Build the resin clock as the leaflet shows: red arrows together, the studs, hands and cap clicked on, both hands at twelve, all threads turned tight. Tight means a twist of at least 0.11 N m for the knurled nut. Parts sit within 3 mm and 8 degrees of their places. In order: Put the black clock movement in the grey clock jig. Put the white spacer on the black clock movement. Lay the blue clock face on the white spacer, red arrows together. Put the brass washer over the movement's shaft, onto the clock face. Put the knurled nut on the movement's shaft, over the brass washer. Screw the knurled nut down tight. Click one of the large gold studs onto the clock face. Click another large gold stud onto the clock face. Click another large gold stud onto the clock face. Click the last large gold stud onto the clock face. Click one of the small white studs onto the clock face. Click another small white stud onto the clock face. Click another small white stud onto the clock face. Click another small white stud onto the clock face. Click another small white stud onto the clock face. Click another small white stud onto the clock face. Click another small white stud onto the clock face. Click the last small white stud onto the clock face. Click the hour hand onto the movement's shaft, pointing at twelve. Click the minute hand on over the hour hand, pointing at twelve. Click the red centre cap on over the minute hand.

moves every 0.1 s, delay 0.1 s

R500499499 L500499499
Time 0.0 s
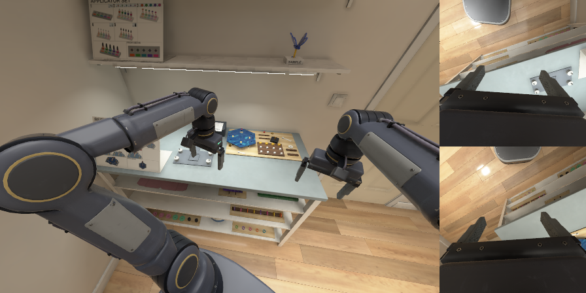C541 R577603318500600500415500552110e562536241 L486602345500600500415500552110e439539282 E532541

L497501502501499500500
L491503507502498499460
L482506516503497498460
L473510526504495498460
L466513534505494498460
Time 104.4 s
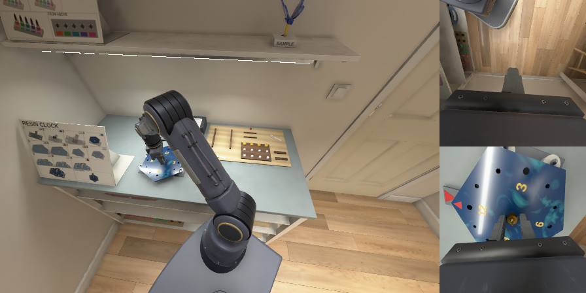C549 R422662366500600500536500407028e468555324 L403612183499600501487500401000e477535200 E446549

R500499499500447500500
R500500499500447500500
R501499500500448500500
R501499500500457500500
R501499499500469501500
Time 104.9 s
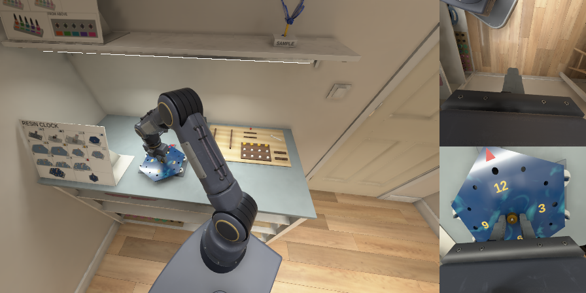C549 R422661365500600500597500476028e473556331 L403612183499600500487500401000e477535200 E446549

R501499499500484501500
hold
hold
R500500499500500500472
hold
hold
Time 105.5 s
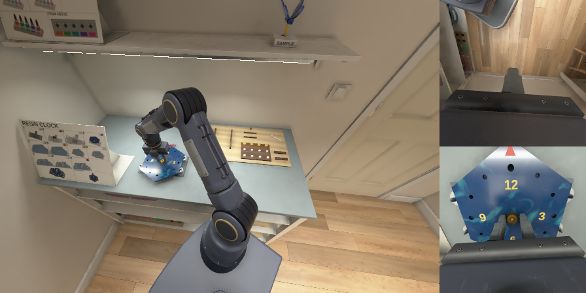C549 R422662365500600500600500497028e475556333 L403612183499600500487500401000e477535200 E446549

hold
hold
hold
R501499500500502500500
R501499500500512500500
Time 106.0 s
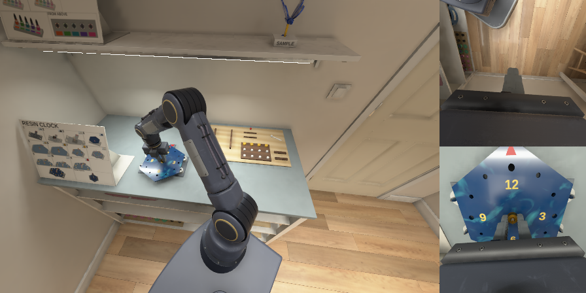C549 R421662365500600500600500497018e476556333 L403612183499600500487500401000e477535200 E446549

R501499500500523500500e493498492
R502499500500536499500
R502499499500548499500
R502499499500554499500
R502499499500554499500
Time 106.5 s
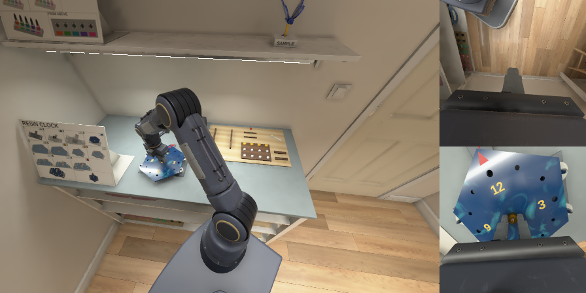C549 R422661365499600500585500448018e472555329 L403612183499600500487500401000e477535200 E446549

R502499499500554499500
R502499499500554499500
R502499499500554499500e485501484
R503499499500555499500
R503499498499554499500
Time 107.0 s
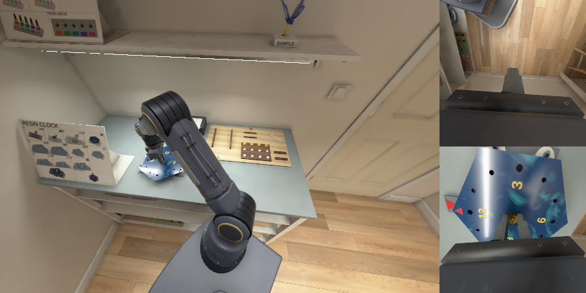C549 R421661366499600500492500400018e465555320 L403612183499600500487500401000e477535200 E446549

R503499498499554499500
R502499498500553499500e484504484
R502499498500554499500
R502499498500555499500
R502499498499554500500
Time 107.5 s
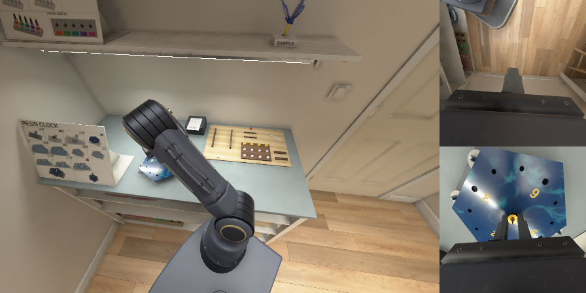C549 R422661366500600500412500453018e457557313 L403612183499600500487500401000e477535200 E446549

R502499497499554500500e483508484
R502499497499554499500
R501499497499555499500
R501499498500555499500
R501499498500555499500
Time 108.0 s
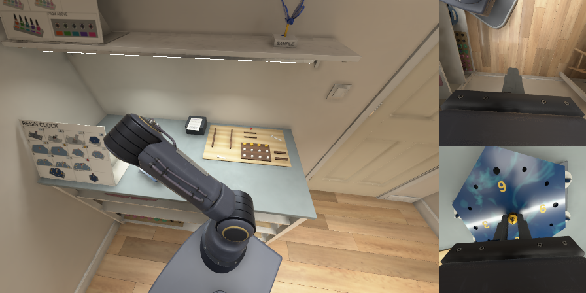C549 R422662366499600500408500540018e451560307 L403612183499600500487500401000e477535200 E446549

R501499498500553500500
R501499498499554500500e486514487
R501499498499553500500
R500499498500554499500
R500499498500554499500
